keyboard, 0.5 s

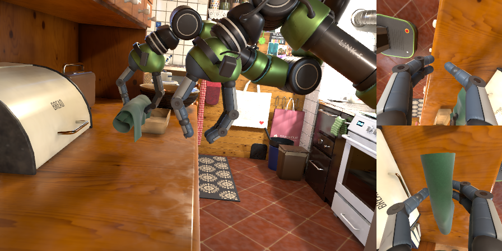R -119 132 734, -16 99 0, 99 16 -6, 39, tips 0 -27 145, 12 28 146, -12 28 147. L 32 121 474, -9 100 -1, -99 -9 -9, 20, tips 0 19 146, 12 -18 146, -12 -18 147. Base. Camera 253, 2 23 97, 100 -9 0

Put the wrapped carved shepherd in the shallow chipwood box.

R> r3 w2 q1 j2 x14 middle 0 1 0
